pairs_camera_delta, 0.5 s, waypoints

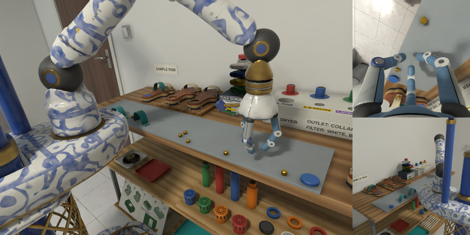R 212 74 556, 10 91 40, 69 -35 63, 27, tips 0 -21 147, 19 10 147, -19 11 147. Base. Camera 370, -10 -91 -40

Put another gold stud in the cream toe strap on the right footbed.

position x=+50 y=+33 z=-46 rotation rx=-0.3 ry=-1.8 rz=-1.2 grip=+1 thumb thumb_x=+0 thumb_y=+1 thumb_z=+0 index index_x=+0 index_y=+0 index_z=+0 middle middle_x=+0 middle_y=+0 middle_z=+0 | base forward=+0 left=+0 turn_left=+0.0
